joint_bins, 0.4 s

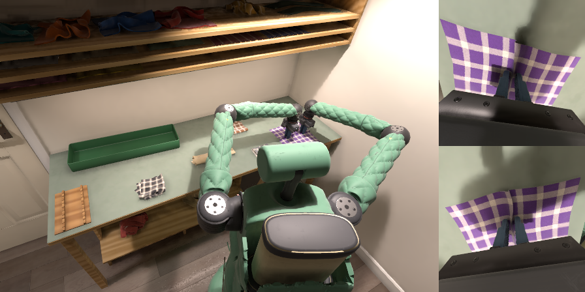R joints 107 51 -116 89 101 -77 -79, 863 -396 13, 0 0 -100, -91 -40 0, 14. L joints 100 -3 -106 70 104 -78 4, 811 -274 13, 0 0 -100, 91 40 0, 14. Torso joints 455. Base. Camera -416 268 1045, 73 -5 -68, -3 -100 4

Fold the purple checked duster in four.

128 128 128 129 128 128 128 23 128 128 128 128 128 128 128 21 128 128 128 128
